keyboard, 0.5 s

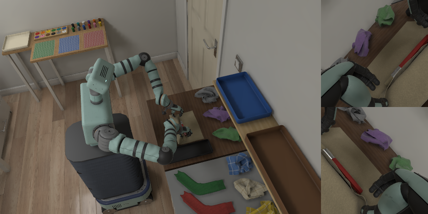R 30 1466 974, -4 100 1, 96 3 29, 27, tips 13 19 104, 18 59 105, 4 59 105. L -13 1466 1143, -2 100 -3, -99 -2 -15, 27, tips 13 -20 104, 18 -60 105, 4 -59 105. Base. Camera 2262, -7 76 64, 100 9 0

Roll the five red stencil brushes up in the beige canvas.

R> a1 f16 k1 l2 L> f16 i1 l1
